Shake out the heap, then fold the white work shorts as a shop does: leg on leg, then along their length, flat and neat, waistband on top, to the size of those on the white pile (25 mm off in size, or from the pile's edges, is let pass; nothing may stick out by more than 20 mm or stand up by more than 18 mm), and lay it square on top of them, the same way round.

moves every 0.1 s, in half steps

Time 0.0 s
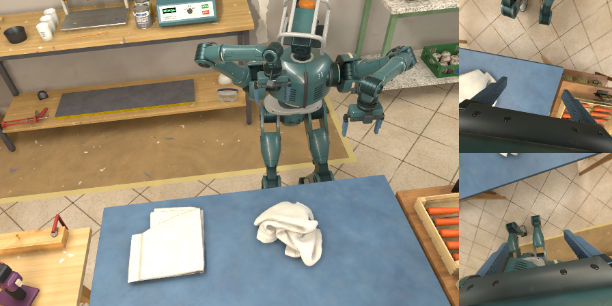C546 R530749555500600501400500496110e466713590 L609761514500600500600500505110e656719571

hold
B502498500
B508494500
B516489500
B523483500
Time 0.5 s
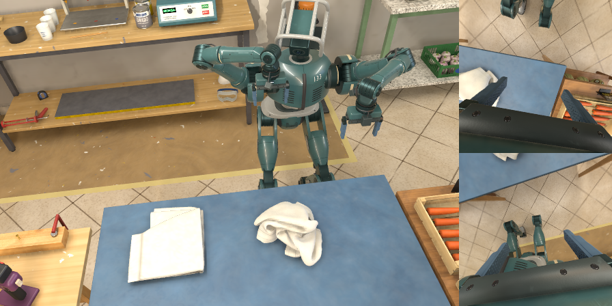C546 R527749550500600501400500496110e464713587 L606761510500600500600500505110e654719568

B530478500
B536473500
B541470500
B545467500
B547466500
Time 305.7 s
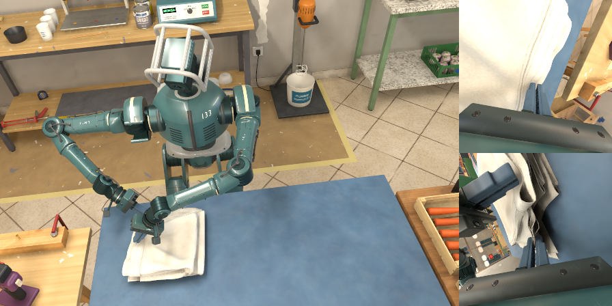C546 R404817470576557469447582521004e314752536 L394815442443582494418443492002e494758472

R500500500
hold
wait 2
R503500501
R506500501
R509500503
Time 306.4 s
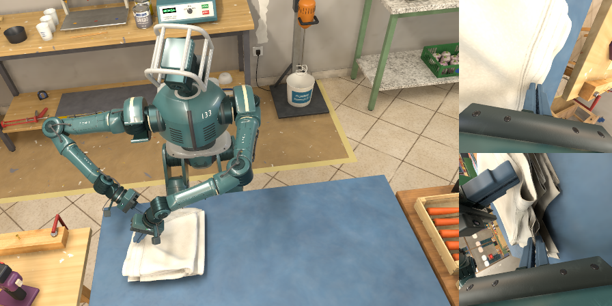C546 R404816471576557469447582521004e314752535 L394815442443582494418443492002e494758472

R509500503
R509500503
R511500502
R512500504
R510500505
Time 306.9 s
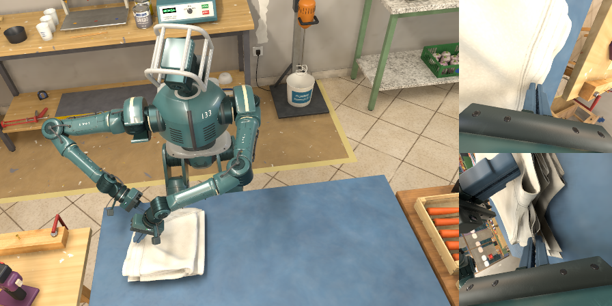C546 R407816471576557469447582521004e314752533 L394815442443582494418443492002e494758472

R510500505
R512500504
R512500504
R509500503
R507502503
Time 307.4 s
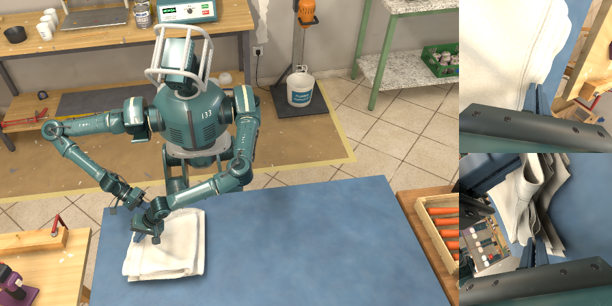C546 R410816472576557469447582521004e314752531 L394815442443582494418443492002e494758472

hold
hold
R501500502
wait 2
R497500499
R493500500
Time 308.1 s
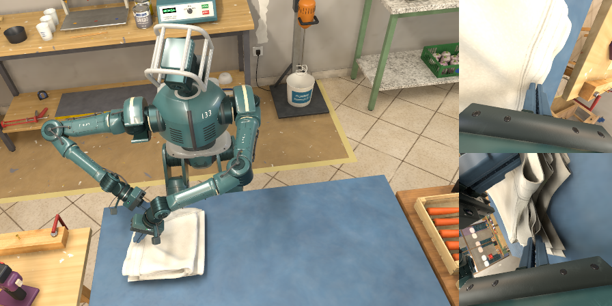C546 R410817473576557469447582521004e314752531 L394815442443582494418443492002e494758472

R488500500
R486500500
R485500498
R485500498
R485500498
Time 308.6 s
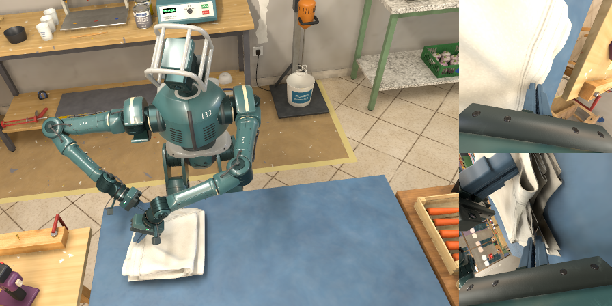C546 R406816473576557469447582521004e314752535 L394815442443582494418443492002e494758472

R483502499
R483502499
R486500500
R488500500
R490502499500500500510
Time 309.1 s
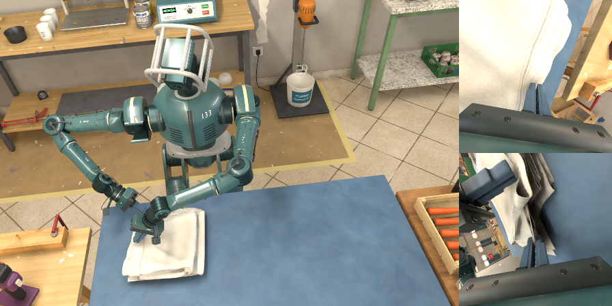C546 R402817472576557469447582521004e314752539 L394815442443582494418443492002e494758472

R494498499502500499508
R501494497500500500516
R503492498 L500504500
R506494498501500502511
R503494498
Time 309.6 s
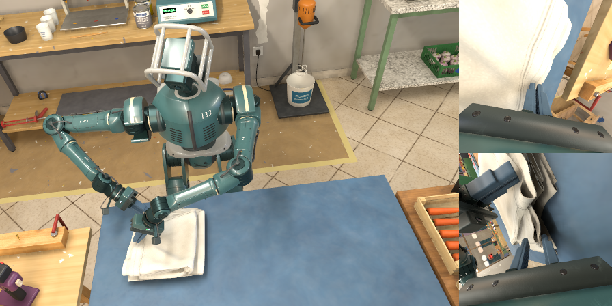C546 R403815472576557469447582521026e314752539 L394815442443582494418443492002e494758472

R503494498
hold
hold
hold
R497500502 L500502500
R492502503 L500500500500500500505
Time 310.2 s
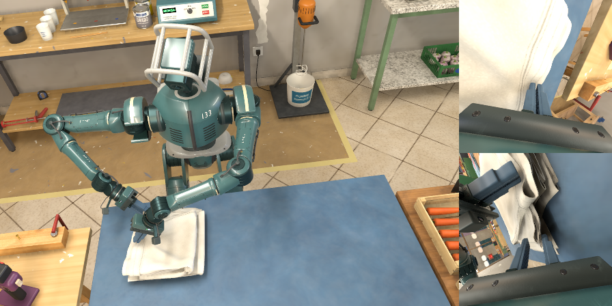C546 R403814472576558469447582522026e314752539 L394815442443582494418443492002e494758472

R484502505 L502494499
R478502507499500498500 L503488498502500499504
R475500506e503508534 L506482498
R474500505500500500503 L506478498500500500503
R475500502500500500500 L508476497
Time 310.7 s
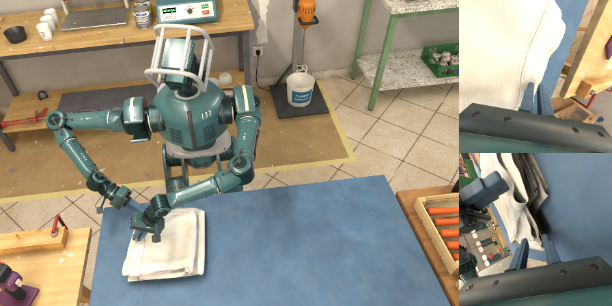C546 R396815473576557469447582521029e314753546 L395810442443582494418443491009e496756472

R477500501 L508474497
R477500501 L508472497
R477500498500500500503 L512472497500500500513
R481500496500502500500 L517472496502500496500
R480500491500502500505 L520470494502500492516
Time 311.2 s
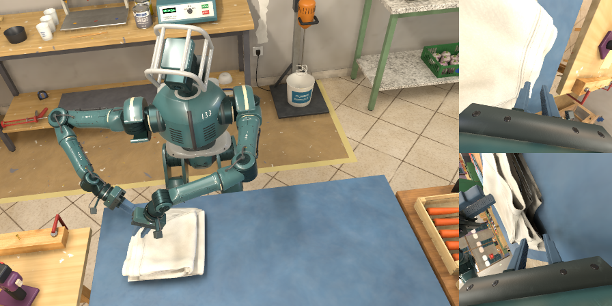C546 R390815473576557468447582521036e315753551 L399803441445583495417445491026e499752471

R480498487500502500500 L525468491501500490500
R481498481500502500504 L531466489500500488515
R484498475500502500500 L536464486501500487500
R484498472500502500503 L538460485502500489514
R485496469500502500500 L542460485501502490500
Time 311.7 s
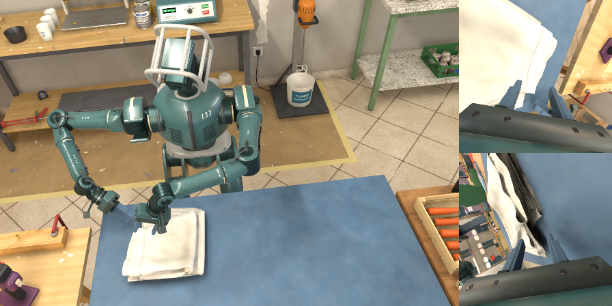C546 R385814467575557467448582523044e315754549 L408792438454589495412453490056e501744471

R488496470500502500500 L541464486501502490506
R492498477 L531472489500500493500
R495498484 L519484493
L509492496501500497500
R499500498
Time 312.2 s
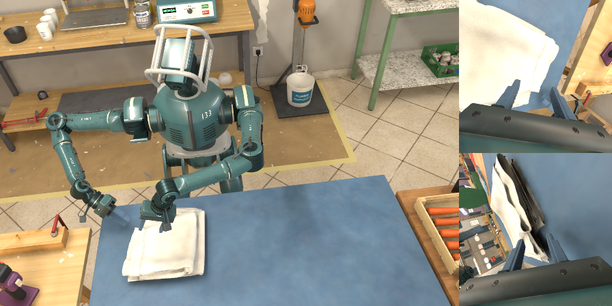C546 R384813462575557467448582523044e314754544 L414787435458591496410458491060e504740472

hold
hold
R503500498
R507500493
R515500486
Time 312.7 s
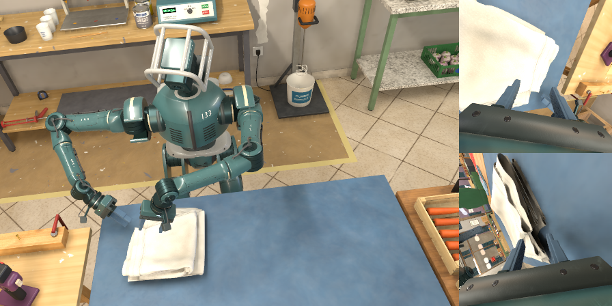C546 R385813461575557467448582523044e314753543 L414787435458591496410458491060e504740472

R518500484503502501500
R518500484
R519500485
R517498486
R516498488
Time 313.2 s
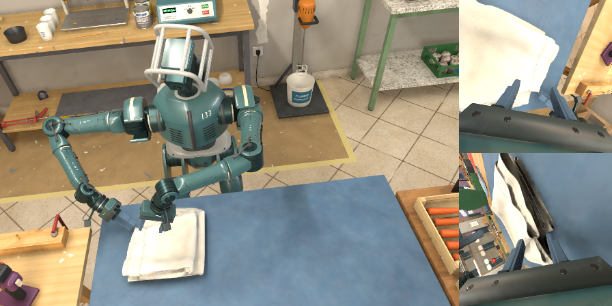C546 R390813457575558467448582524044e314753536 L414787435458591496410458491060e504740472

R517498489
R517498489
R517498489
R515498490
R510498494
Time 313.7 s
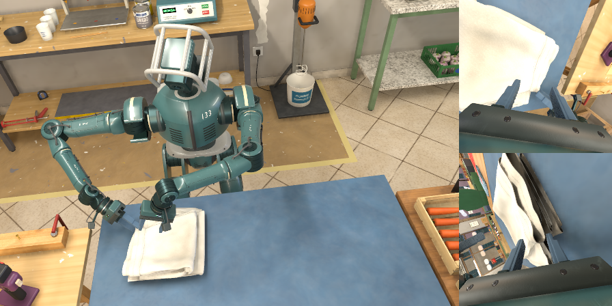C546 R394813454575558467448582524044e314752531 L414787435458591496410458491060e504740472

R508500497
hold
hold
hold
R501500497
R503500493
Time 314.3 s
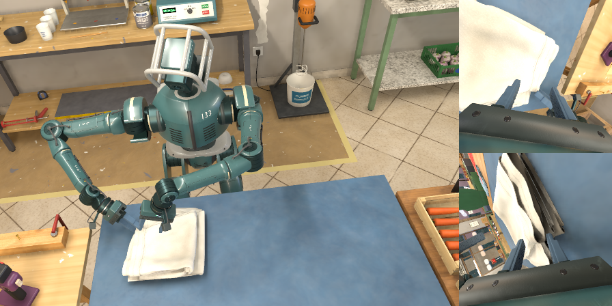C546 R395813454575558467448582524044e315752529 L414787435458591496410458491060e504740472

R506500491
R508500490
R510500489
R510500489
R509500492
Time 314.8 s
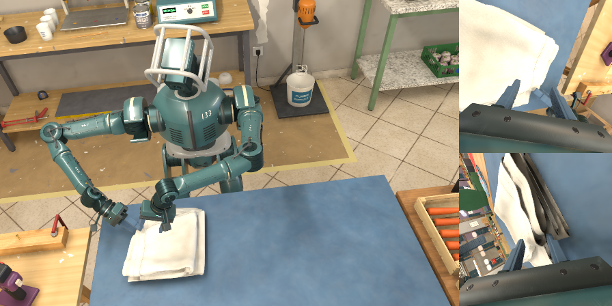C546 R397813451575558467448582524044e315752526 L414787435458591496410458491060e504740472

R509500492497500499500
R508500490
R505500492
R502500496
hold
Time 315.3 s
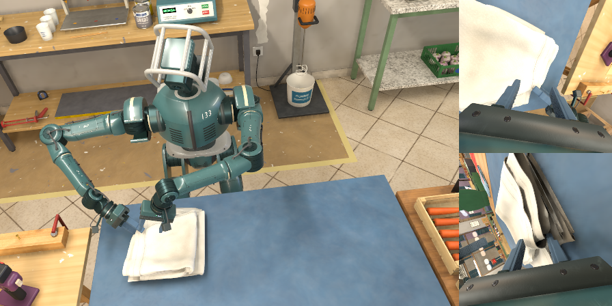C546 R399813449575557466448582523044e316751523 L414787435458591496410458491060e504740472

hold
hold
R499498503
R498494504
R497488502
R495486503501498502500
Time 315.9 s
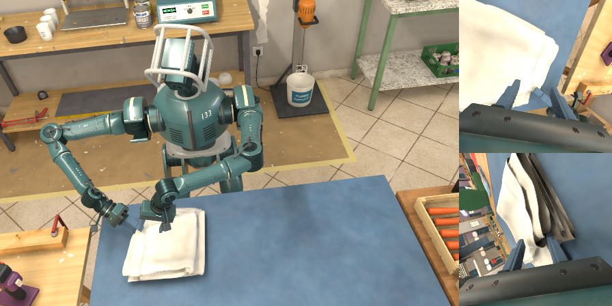C546 R398811450575557466448582523044e315751524 L414787435458591496410458491060e504740472

R496486505
R498488504
R497490502
R497492502
R498494501
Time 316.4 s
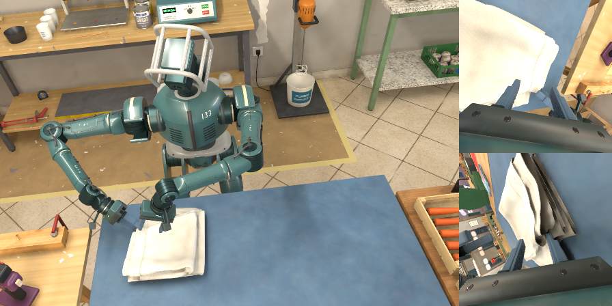C546 R397808451575558467447582523044e315751527 L414787435458591496410458491060e504740472

hold
R500500500
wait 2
R504504500
R508506497
R509508496502500499500
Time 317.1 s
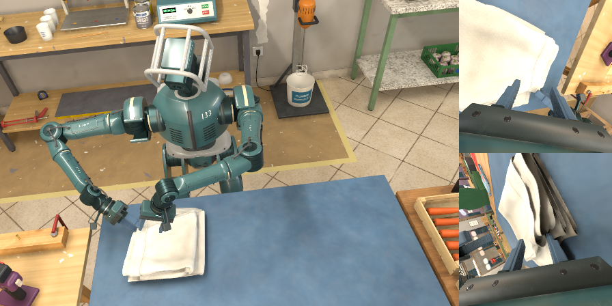C546 R398809450575558467447582523044e315751526 L414787435458591496410458491060e504740472

R511508495
R513508494
R513508494
R509508496499502498500
R508506497
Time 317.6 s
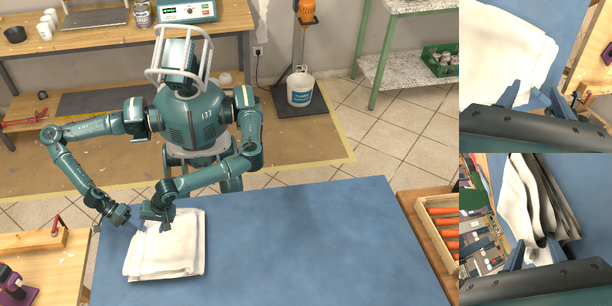C546 R401811449575557467448582524044e316751522 L414787435458591496410458491060e504740472

R506502498500500500500
hold
hold
hold
R497502499500500500492
R496504500498500501490
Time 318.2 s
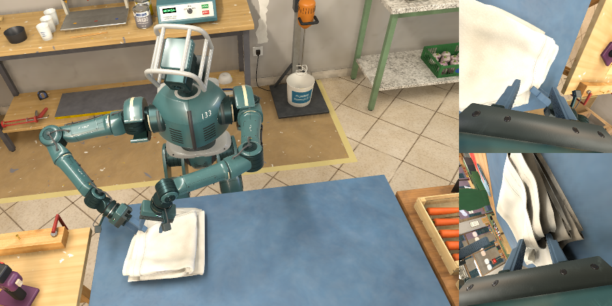C546 R402811449575557467448582524042e316751521 L414787435458591496410458491060e504740472

R497504502498500501492
R497504502500500500490
R497504502
R496504500500500500493
R497504502
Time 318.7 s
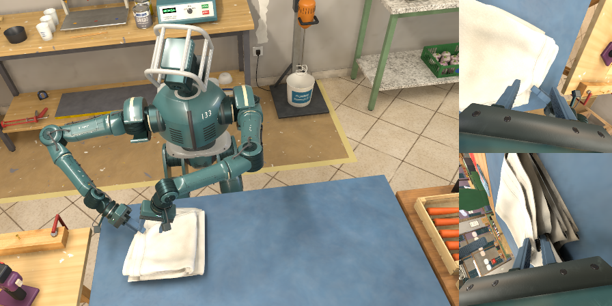C546 R401813449575557466448582523019e316751522 L414787435458591496410458491060e504740472

R497504502500500500494
R497504502
R496506500500500500494
R496506500500500500494
R497504502
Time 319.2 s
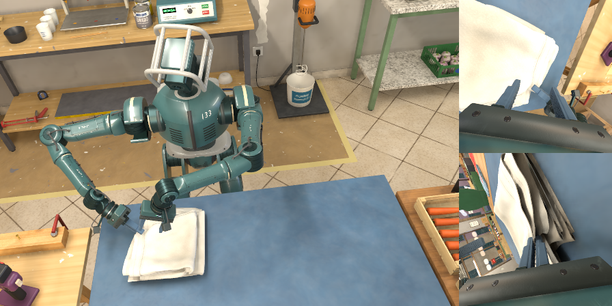C546 R399814450575557466448582523004e316752523 L414787435458591496410458491060e504740472

hold
hold
R500500500500500500490
hold
hold
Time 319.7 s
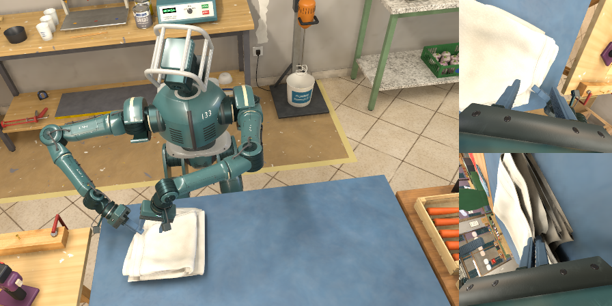C546 R399814450575557466448582523004e316752523 L414787435458591496410458491060e504740472

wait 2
R497500499
R494500499
R493500500
R490502499
R487502499
